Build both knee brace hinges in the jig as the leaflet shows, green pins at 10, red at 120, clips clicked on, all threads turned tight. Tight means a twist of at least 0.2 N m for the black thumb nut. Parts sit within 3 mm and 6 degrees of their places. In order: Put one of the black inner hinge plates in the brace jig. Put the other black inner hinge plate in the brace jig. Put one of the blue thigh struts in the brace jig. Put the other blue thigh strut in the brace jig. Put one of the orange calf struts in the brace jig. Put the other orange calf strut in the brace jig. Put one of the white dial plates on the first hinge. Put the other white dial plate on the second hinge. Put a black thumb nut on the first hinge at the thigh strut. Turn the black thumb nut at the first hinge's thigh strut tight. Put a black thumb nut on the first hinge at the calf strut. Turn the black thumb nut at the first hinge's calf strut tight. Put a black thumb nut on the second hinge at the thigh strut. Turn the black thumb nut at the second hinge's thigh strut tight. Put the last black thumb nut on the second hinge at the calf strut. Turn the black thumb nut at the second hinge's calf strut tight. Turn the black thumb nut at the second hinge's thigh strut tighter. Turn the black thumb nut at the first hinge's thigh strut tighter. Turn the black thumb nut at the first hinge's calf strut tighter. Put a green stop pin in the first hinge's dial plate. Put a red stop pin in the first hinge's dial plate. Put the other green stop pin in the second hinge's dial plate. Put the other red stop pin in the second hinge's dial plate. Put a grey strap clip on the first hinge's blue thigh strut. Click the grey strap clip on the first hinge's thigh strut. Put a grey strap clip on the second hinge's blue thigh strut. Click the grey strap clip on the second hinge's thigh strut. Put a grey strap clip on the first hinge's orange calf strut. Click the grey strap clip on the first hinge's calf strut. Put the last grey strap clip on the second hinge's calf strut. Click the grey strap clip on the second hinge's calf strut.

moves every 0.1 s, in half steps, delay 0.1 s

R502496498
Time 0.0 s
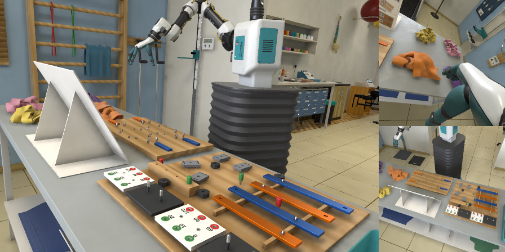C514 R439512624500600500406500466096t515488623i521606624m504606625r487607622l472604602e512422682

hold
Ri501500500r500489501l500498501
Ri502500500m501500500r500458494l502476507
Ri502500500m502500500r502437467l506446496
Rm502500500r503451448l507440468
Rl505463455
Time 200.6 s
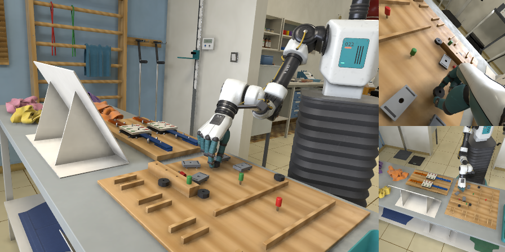C514 R524572439500600500441500419009t516530624i516565625m506544567r490540560l479540554e582542523

R502434502
R502436502m500501498l500501498
R502458502
Rm500501498r500501499l500501499
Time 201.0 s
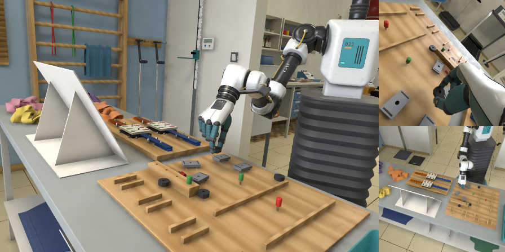C514 R524560440500600500441500419010t516530624i516565625m506544564r490541557l479541552e580540522

hold
R502496500
Rr499501499
R494490509
R478478524500502500500
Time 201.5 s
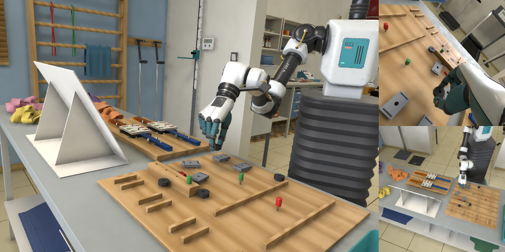C514 R524559439500600500441500419010t516530624i516565625m506545563r490542556l478541551e579539521

R453474545500506500500
R433482565500508500500
R419494578500510500500
R413496581500510500500
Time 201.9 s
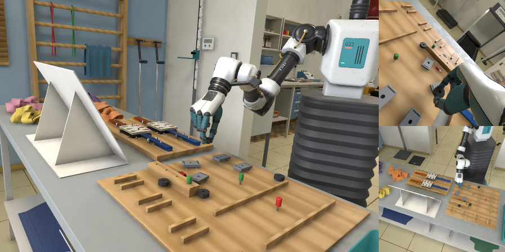C514 R513557449500600500438500422010t516530624i516565625m506545563r490542556l478541551e568536532

R413494581500510500500
R415494581500510500500
R415496581500510500500
R415496581498510500500
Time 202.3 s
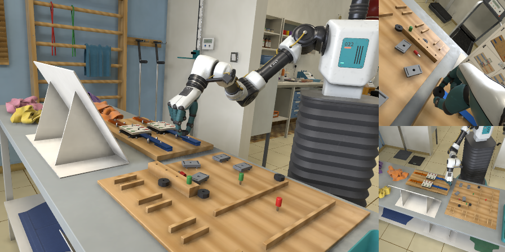C514 R498556463500600500433500425010t516530624i516565625m506545563r490542556l478541551e559530544

R415496581498510502500
R413494581500510502500
R413494581500510502500
R415496581500510500500
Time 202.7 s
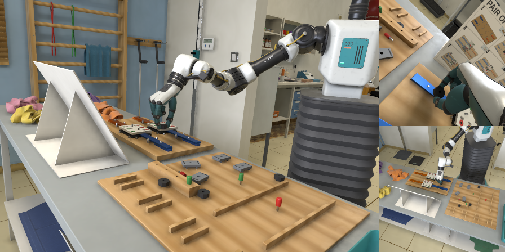C514 R480557479500600500428500430010t516530624i516565625m506545563r490542556l478541551e551521555

R419496578500510500500
R424496573500510500500
R439502558500508502500
R468514534
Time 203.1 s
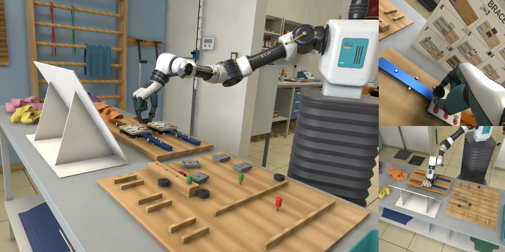C514 R463556494501600500424500435010t516530624i516565625m506545563r490542556l478541551e546513558

R488518514
hold
hold
hold
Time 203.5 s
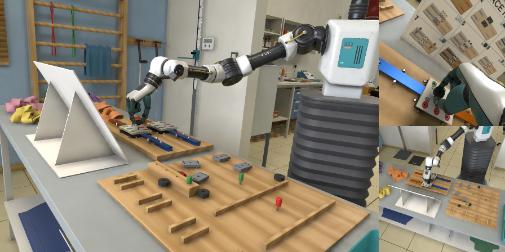C514 R458560499500600500423500436010t516530624i516565625m506545563r490542556l478541551e546512556

hold
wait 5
R504498501
R505502503500502500500
R505504503
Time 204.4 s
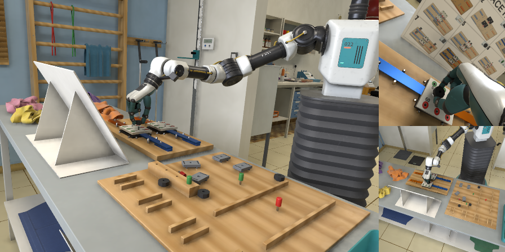C514 R458560499500600500423500436010t516530624i516565625m506545563r490542556l478541551e546513556

R505506503
R505506503
R504506501
R504504501
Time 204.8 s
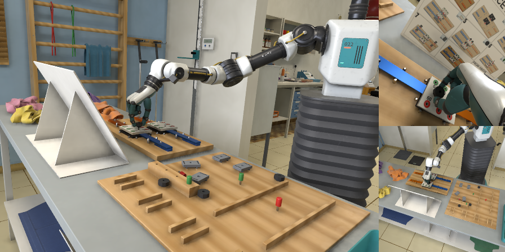C514 R458562499500600500422500437010t516530624i516565625m506545563r490542556l478541551e547513556

R504506501
R504504501
hold
hold
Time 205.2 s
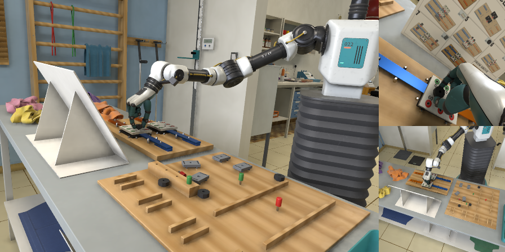C514 R458564499500600500422500437010t515530624i516565625m506545563r490542556l478541551e547514555

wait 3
Rt501506498i501494498m500500501r500500501l500500501
Rt500496500i500504500m500500502r500499502l500499502
Rt498496500i501505500m500500503r500499502
Rt493497500i507503500r500500502l501499502
Rt487502500i512498500m500500502r500500502
